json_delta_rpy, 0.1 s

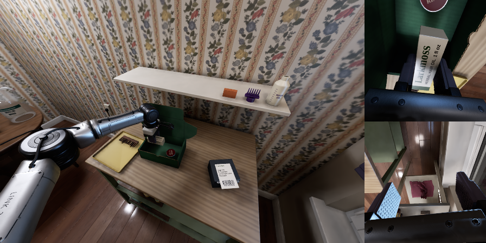R 564 -535 261, 0 0 -100, 0 -100 0, 94. L 639 286 124, 0 0 -100, -100 4 0, 32. Base. Camera 242 22 634, 73 19 -65, 26 -97 0

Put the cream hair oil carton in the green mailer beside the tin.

{"left": {"position": {"x": 0.6, "y": 0.0, "z": -16.0}, "grip": 0.29}}
